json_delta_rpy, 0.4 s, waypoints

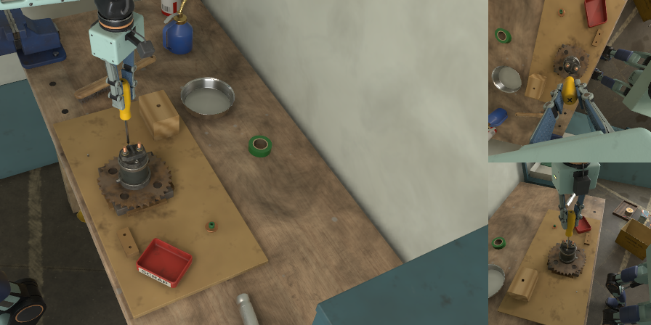R 466 84 291, 0 0 -100, -81 -59 1, 26. Camera 225 -786 1125, 35 55 -76, 89 -46 8

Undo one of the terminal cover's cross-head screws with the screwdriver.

{"arm": {"position": {"x": 0.1, "y": -0.2, "z": 0.4}, "rotation": {"roll": -0.4, "pitch": -0.2, "yaw": -51.5}, "grip": 0.00}}
